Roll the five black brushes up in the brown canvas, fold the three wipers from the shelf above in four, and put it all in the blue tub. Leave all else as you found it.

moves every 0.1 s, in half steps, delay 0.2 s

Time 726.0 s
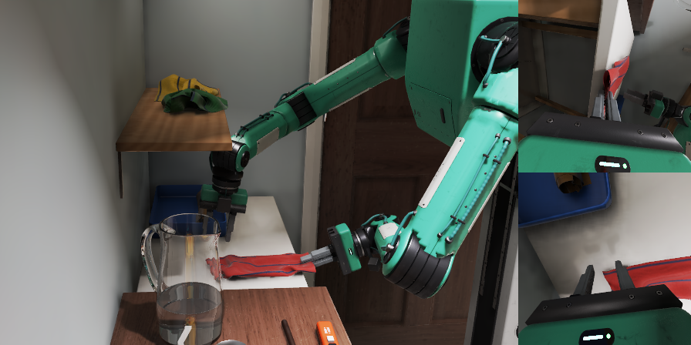C517 R479644568486599499598514511040e531576650 L531652557407534490466406497003e574609472

hold
hold
L500498500500500502505
hold
hold
hold
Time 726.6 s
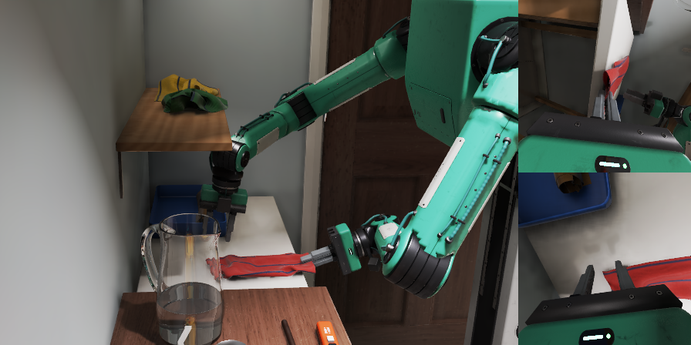C517 R479644568486599499598514511040e531576650 L531652557406534490466406497003e574609472

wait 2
Re507512495
Re524540487
Re539560478
Re546566471 L502498498
Re546562467
Re547560461
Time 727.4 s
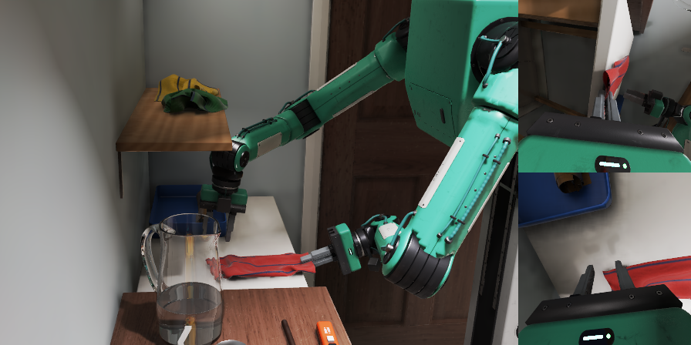C517 R479643568486599498598514511040e536584648 L531652557406534490466406497003e574609473

Re546558455
R502500498e546554449
Re545550445
Re545544441
Re544540437
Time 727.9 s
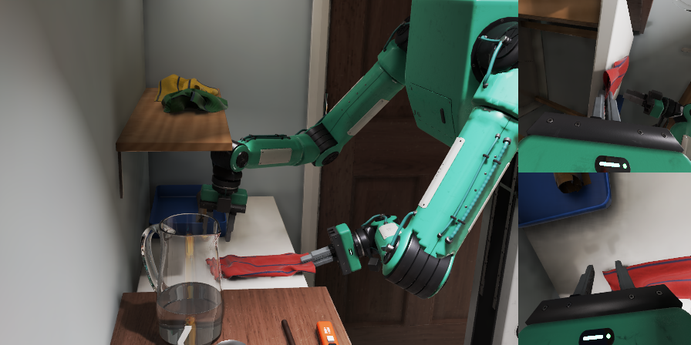C517 R479643568486599498598514510040e549600638 L531652557406534490466406497003e574609472

R502500500e532526449
Re513512475
hold
hold
hold
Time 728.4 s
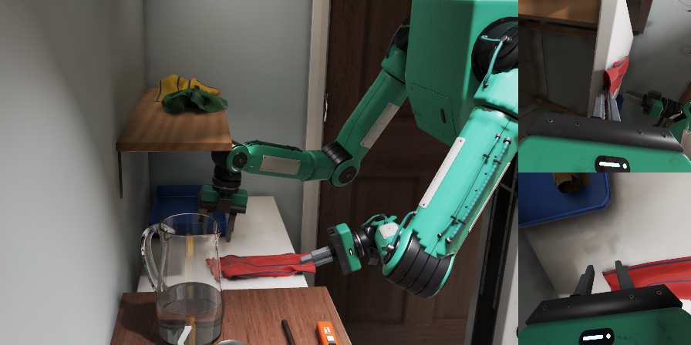C517 R479644568486599498598514510040e559609625 L531652557406534490466406497003e574609472

R508494503500498502503 L504494500500500496500
R515492508499498506506 L506490501501500492500
R522492515499500508500 L508484501501500488500
R528488519499500510500 L510480501502500484500
R535486524499500512500 L510474501503500478500
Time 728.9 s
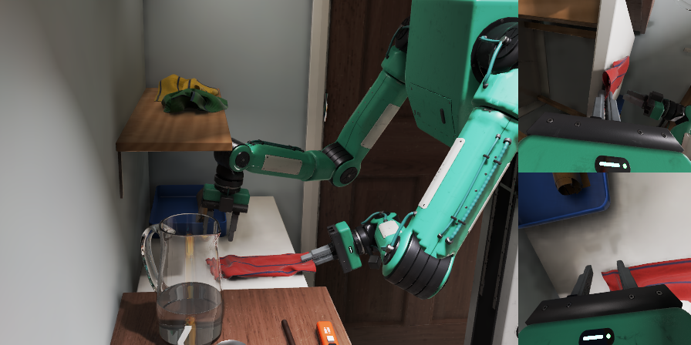C517 R480643569484599498598516511046e560609627 L531651557407537490463407497003e574609472

R541486527500500514505 L512470501503500476500e491490489
R545486529500500516500 L512468501503500474500e489490491
R545488529498500516503 L510468501503500472500
R545492527498500514500 L506468501503500472500
R545494525498500514503 L502466498503500472500
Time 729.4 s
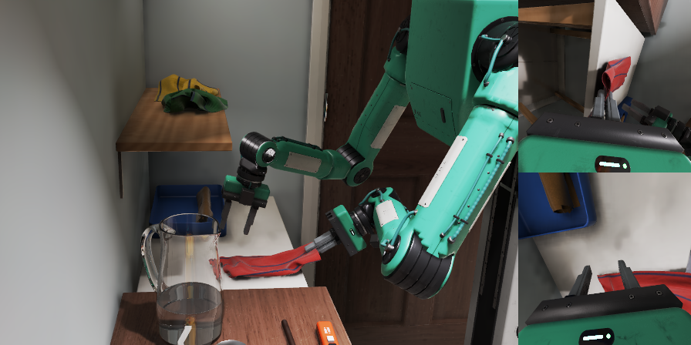C517 R490640576472596498595528511051e572612637 L534644557417555492445417495003e573607469

R548498524498500514500 L500464498504498470500
R550500522498500514503 L500462498504498470500
R550504520499500512500e562500534 L498462498504500470500
R550504520499500512500 L496464498504500470500
R544504517501500512500 L498466498503500472500
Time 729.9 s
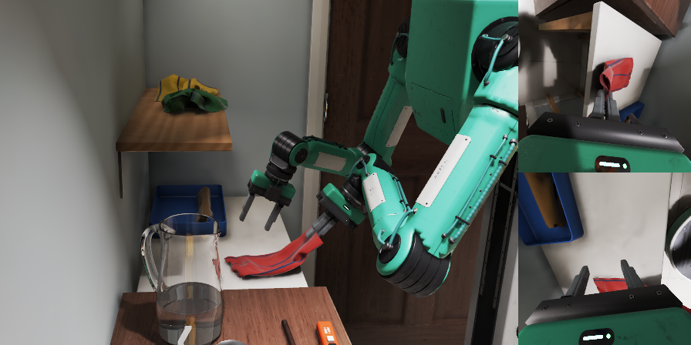C517 R503639583459591496591541510060e588613650 L534635557436576493424436492003e571606469

R535504514501500510500 L498472498503500476500
R527504511499500506500 L498478498502500482500
R519502506500500504500 L500484498501500490500
R512500503 L500492500501500494500
hold
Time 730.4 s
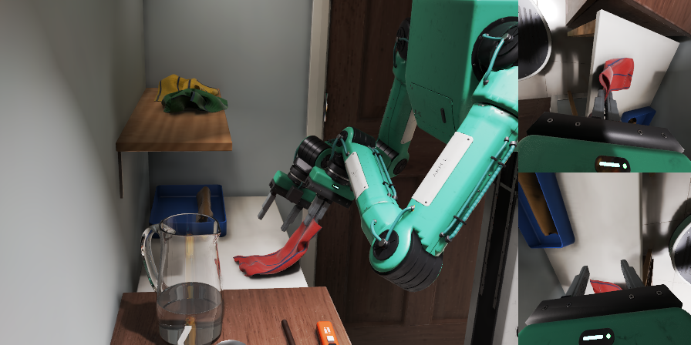C517 R513640588451587495586549510060e602611658 L533627557456590496411456491003e568605470

L502498498
hold
hold
hold
L498500498500500496500
L494500497501500492500
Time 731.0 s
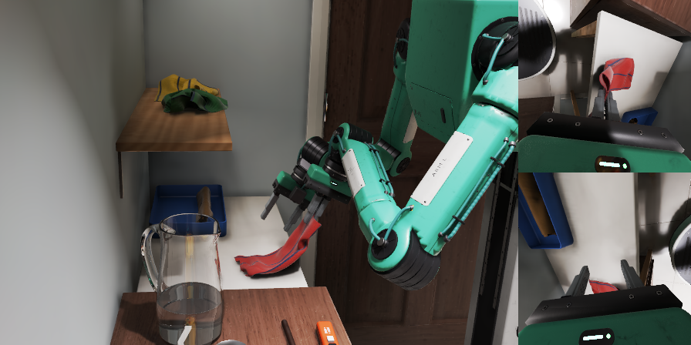C517 R514640588450587495586550510060e603611659 L533626557458591496410458491003e568605471

L492498497502500486500
L490498497502498480500
L488498497503498476500
L484500496503500472500
L482502496503500472500e483490508
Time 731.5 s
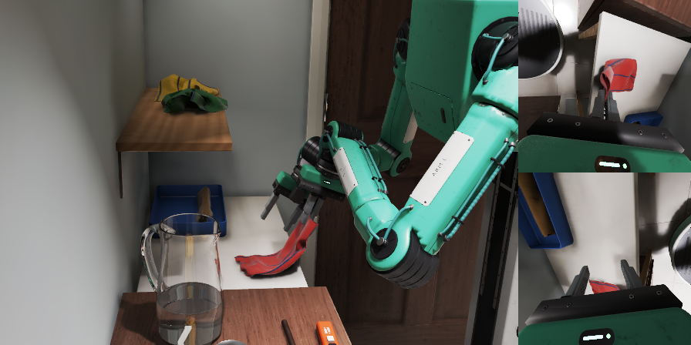C517 R514640588450587495586550510060e603611659 L531626556468595497406468490003e567604472

L480504496503500474500e472482501
L478508495503500476500e464474494
L474512495503500478500e463470490
L473516493502500482500e463468488
L473518493502500484500e465468488
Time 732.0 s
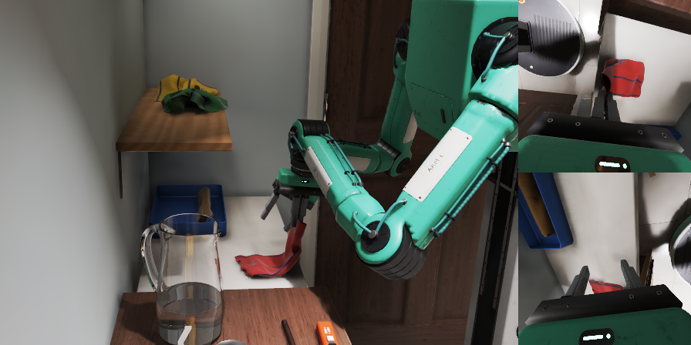C517 R514640588450587495586550510060e603611659 L526627556493600499401493489003e561601473

L474516495502500486500e469470488
L478514495503500490500e480480496
L484512496503498494500
L490508497500498496500
L496502498500500498500
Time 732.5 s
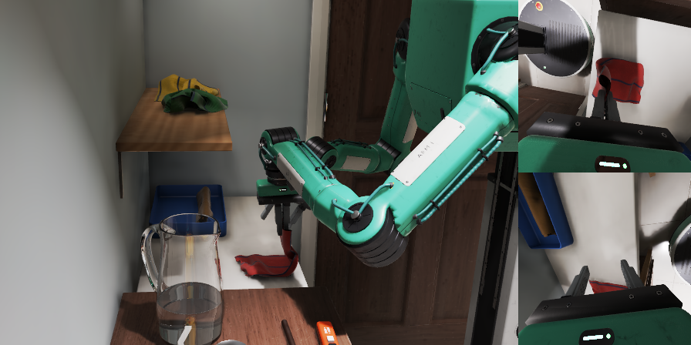C517 R514640588450587495586550510060e603611659 L518632554508600501401508490003e553593471

hold
hold
hold
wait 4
L498502498500500498500
L494506497500500496500
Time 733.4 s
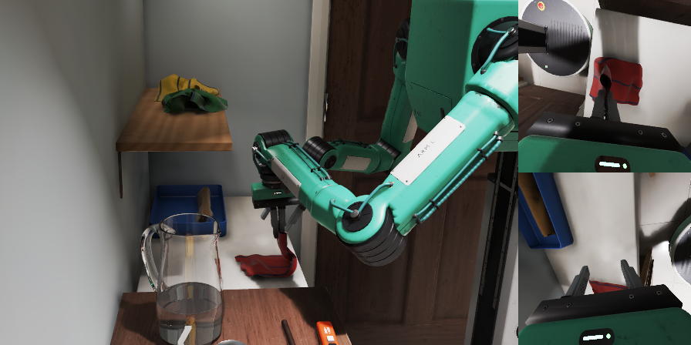C517 R514640588450587495586550510060e603611659 L517634554510600501401510489003e553593471

L488510499500500496500
L484512498500500496500
L480516496501500494500
L478518495501500492500
L476520495501500492500
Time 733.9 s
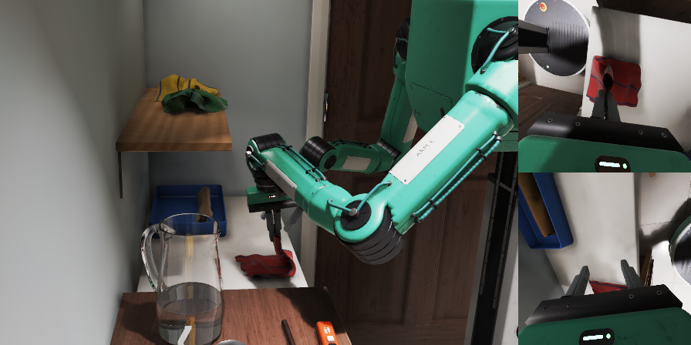C517 R514640588450587495586550510060e603611659 L514636554513599501401513489003e552593472

L476522495501500492500
L478522495501500494500
L478522495501500494500
L478522495501500494500
L478522495502500496500
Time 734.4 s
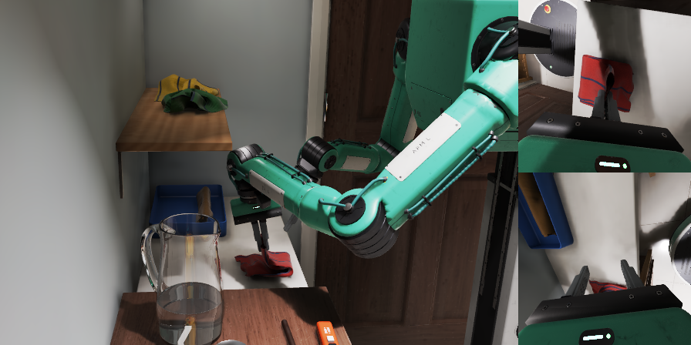C517 R514640588450587495586550510060e603611659 L507642553521598502403521489003e550592476

L482520498502500498500
L486516496500500498500
L490510497500500498500
L492508497500500498500
hold
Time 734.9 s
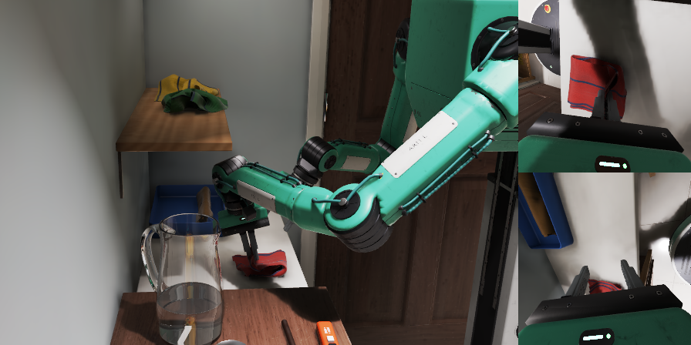C517 R514640588450587495586550510060e603611659 L502648552525597503404525490003e548590479

hold
hold
hold
hold
L496504502498500514500
L490508501499500524500
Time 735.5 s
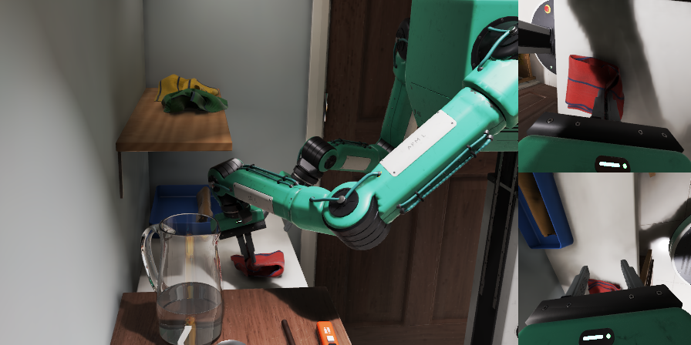C517 R514640588450587495586550510060e603611659 L501650552526597503404526490003e548590480

L494504499500500518500
L498500498
hold
hold
hold
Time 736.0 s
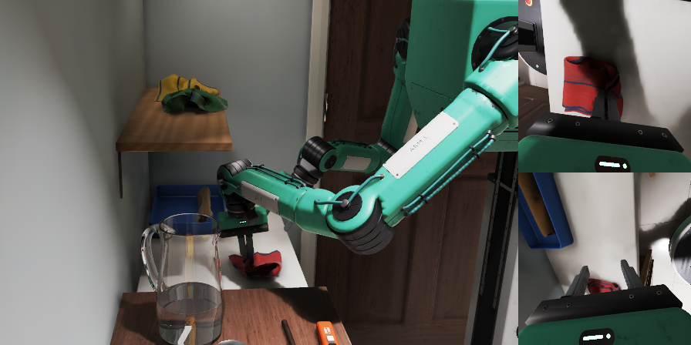C517 R514640588450587495586550510060e603611659 L499651552514599502402514490003e549591478

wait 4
L504500498
L510500499
L518500500
L526500503
L530500504
L532500502
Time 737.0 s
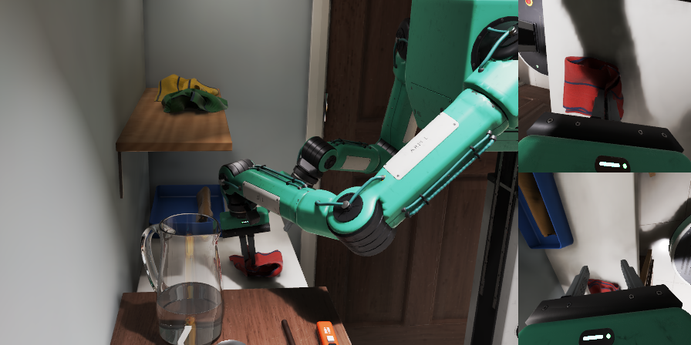C517 R514640588450587495586550510060e603611659 L501651553514599502402514490003e550592477

L532502502
L530502502
L530500502
L532500502
L528500501
